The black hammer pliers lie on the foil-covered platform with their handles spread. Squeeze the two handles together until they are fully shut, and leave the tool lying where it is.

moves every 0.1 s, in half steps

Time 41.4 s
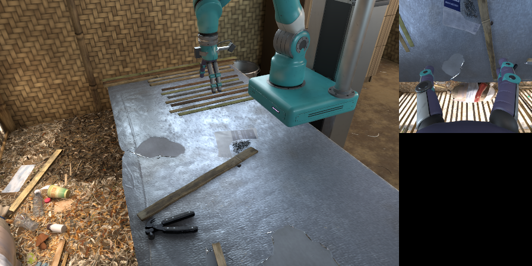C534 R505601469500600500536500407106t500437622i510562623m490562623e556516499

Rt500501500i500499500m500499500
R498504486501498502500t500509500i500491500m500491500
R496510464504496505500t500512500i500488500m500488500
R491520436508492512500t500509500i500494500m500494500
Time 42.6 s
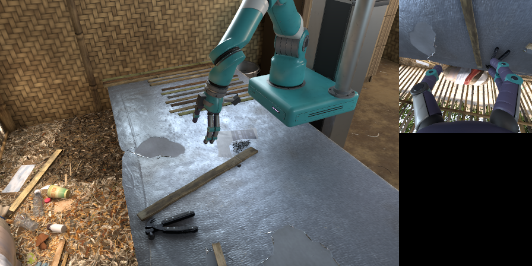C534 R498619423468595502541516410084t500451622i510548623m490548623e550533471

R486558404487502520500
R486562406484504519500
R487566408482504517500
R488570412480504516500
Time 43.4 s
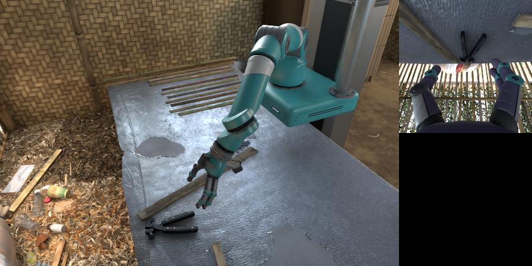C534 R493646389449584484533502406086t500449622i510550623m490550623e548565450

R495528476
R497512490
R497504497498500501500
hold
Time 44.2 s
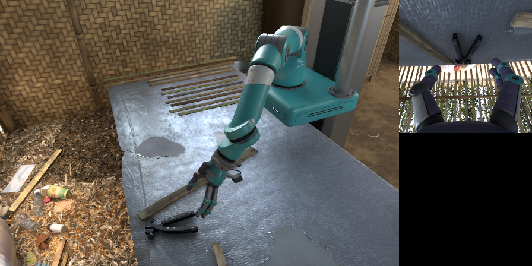C534 R493651387445582481533500405086t500449622i510550623m490550623e549571449

R503544495497500511500
R494550493495500512500
R483552490496500514500
R476548490496500514500
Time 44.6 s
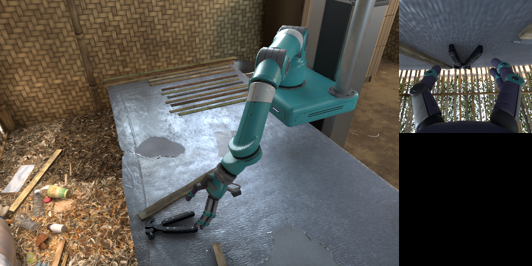C534 R491661385438576479532500405086t500449622i510550623m490550623e549580447

R475542490
R477532492
R481522493
R488514495
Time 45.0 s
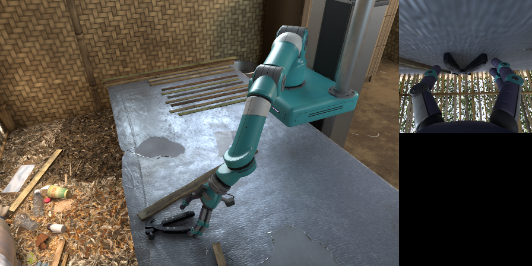C534 R487667383437574478532500405086t500449622i510550623m490550623e548593448

hold
R498502501
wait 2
Rt500505500i500496500m500496500
Rt500506500i500495500m500495500
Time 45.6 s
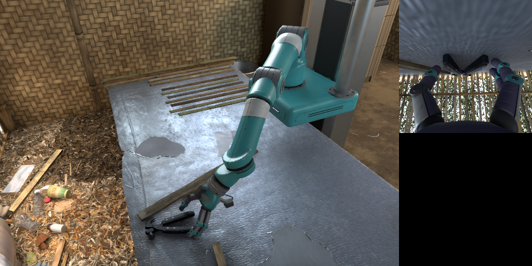C534 R486667383437574478532500405085t500450622i510549623m490549623e548595448

Ri500495500m500495500
Ri500495500m500495500
Ri500495500m500495500
Rt500501500i500495500m500495500
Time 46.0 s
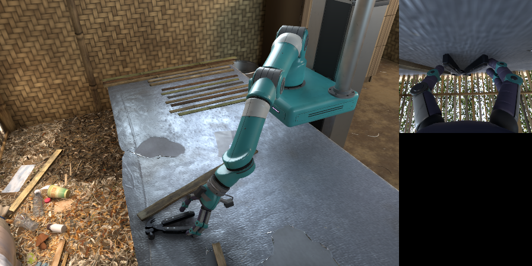C534 R486667383437574478532500405074t500455622i510543623m490543623e548595448

Rt500502500i500495500m500495500
Rt500504500i500495500m500495500
Rt500504500i500495500m500495500
Rt500504500i500499500m500495500
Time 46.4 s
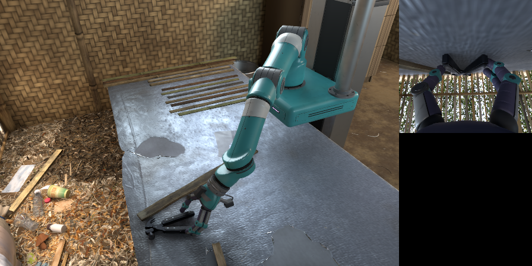C534 R486667383437574478532500405065t500458622i510538623m490537623e548595448

Rt500504500i500501500m500495500
R500500500m500495500
Rt500499500m500495500
Rm500495500
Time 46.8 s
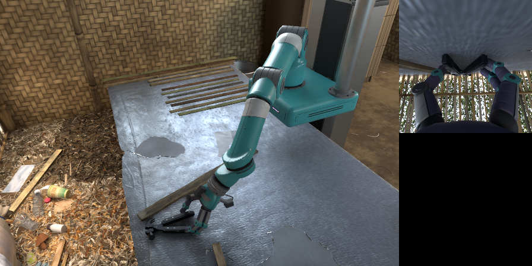C534 R486667383437574478532500405061t500460622i510539623m490533623e548595448

Rt500504500i500497500m500497500
Rt500514499i500489500m500491499
Rt500523497i500483498m500484497
Rt500523496i500482498m500482496
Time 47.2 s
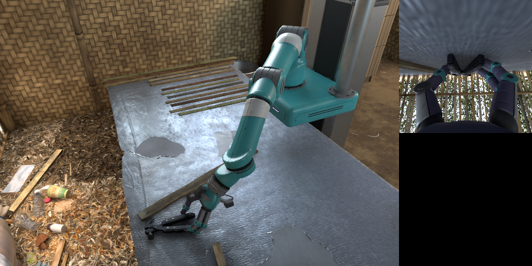C534 R486667383437574478532500405045t500470622i510531623m490526623e548595448

Rt500522494i500480496m500479495
Rt500517495i500481496m500480495
Rt500512497m500485497
Rt500509498i500490498m500488498
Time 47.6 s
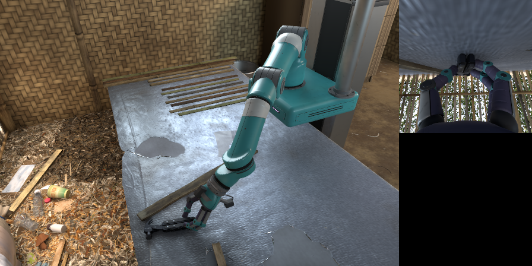C534 R486667383437574478533500405023t500480620i510519622m490515621e548595448

Rt500511497
Rt500514495i500490497m500489496
Rt500517494i500488496m500487495
Rt500513495i500490497m500490496
Rt500504499i500497499m500496499
R500500500t500499500i500501500m500501500
Rt500497500i500502500m500502500
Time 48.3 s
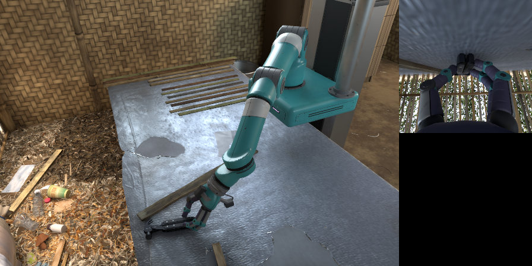C534 R486667383437574478532500405025t500478621i510520623m490514622e548595448

R501498502t500497500i500503500m500504500
R503490503t500496500i500504500m500505500
R507480502t500488501i500512500m500519501
R513460503t500480501i500520500m500525501
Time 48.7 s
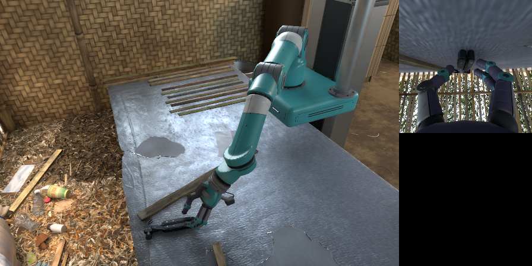C534 R487665384437574478532500405035t500473621i510525623m490521622e548591447

R521444507t500476501i500526501m500530501
R527428509t500471500i500528500m500527500
R530422510t500477500i500524500m500524500
R527426509
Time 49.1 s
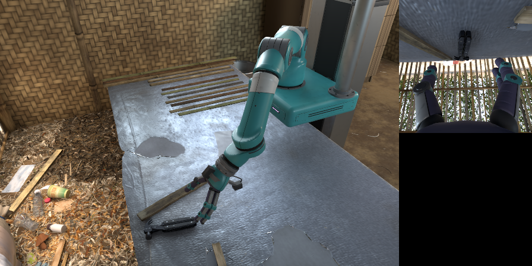C534 R493649385437574478533500405106t500439623i510560624m490558624e551573447

R523438508t500495499m500508499
R516458506
R507476504
R502490501
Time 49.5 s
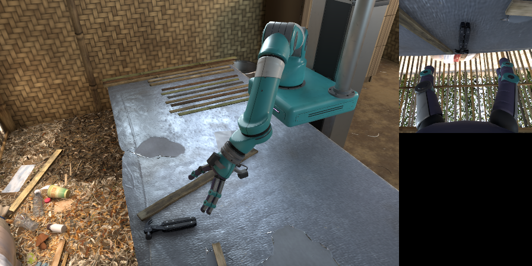C534 R496642386437574478533500405106t500437622i510563623m490562623e553563449

hold
hold
hold
hold
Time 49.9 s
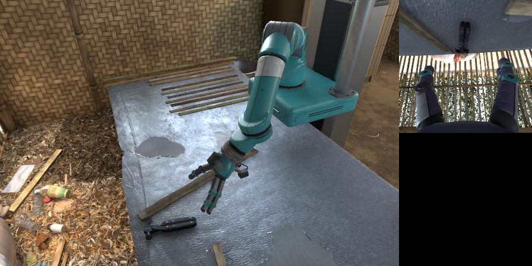C534 R496641386437574478532500405106t500437622i510563623m490563623e553563449

hold
hold
hold
hold
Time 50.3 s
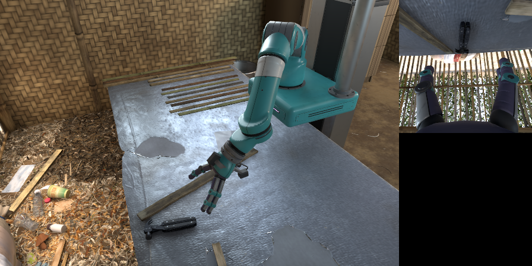C534 R496642386437574478532500405106t500437622i510563623m490563623e553563449

done
